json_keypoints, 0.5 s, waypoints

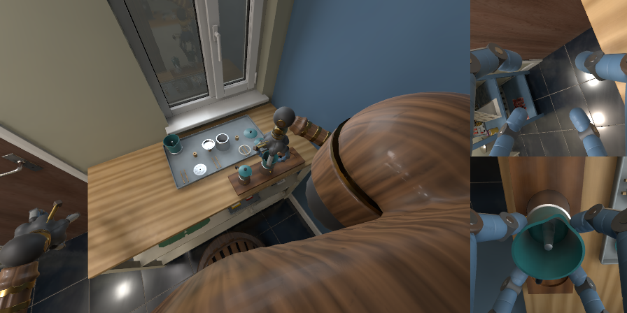R 407 -421 152, 0 0 -100, 67 -74 0, 74, tips 0 -47 178, 47 0 178, -1 46 178, -47 0 178. L 560 578 155, 59 40 -70, 28 -92 -29, 90, tips 0 55 179, 54 0 179, 0 -55 179, -54 0 179. Base. Head -29 57. Camera 94 -34 858, 48 -26 -83, -48 -88 0
{"right": {"points": [407.1, -421.0, 272.3, 375.8, -386.1, 152.3, 438.6, -455.9, 152.3], "thumb": [0.0, -47.0, 178.2], "index": [46.7, 0.0, 177.7], "middle": [-0.5, 46.4, 177.9], "ring": [-46.8, -0.2, 178.0]}, "left": {"points": [489.8, 529.6, 239.1, 575.4, 527.3, 138.7, 544.8, 627.9, 170.3], "thumb": [0.0, 54.9, 178.7], "index": [54.4, 0.0, 178.6], "middle": [0.0, -54.5, 178.7], "ring": [-54.3, 0.0, 178.6]}, "base": [0.0, 0.0, 0.000], "head": [-0.500, 0.986]}

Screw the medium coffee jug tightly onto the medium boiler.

{"right": {"points": [407.3, -420.6, 268.7, 418.5, -382.6, 148.8, 396.0, -458.3, 148.7], "thumb": [0.0, -28.6, 171.5], "index": [23.2, -0.3, 168.5], "middle": [-1.6, 21.5, 168.9], "ring": [-21.5, -1.6, 168.9]}, "left": {"points": [490.1, 529.7, 239.0, 575.6, 527.3, 138.5, 545.0, 628.0, 170.2], "index": [54.2, 0.0, 178.2], "middle": [0.0, -54.3, 179.1], "ring": [-54.1, 0.0, 178.2]}, "base": [0.1, 0.0, 0.000]}
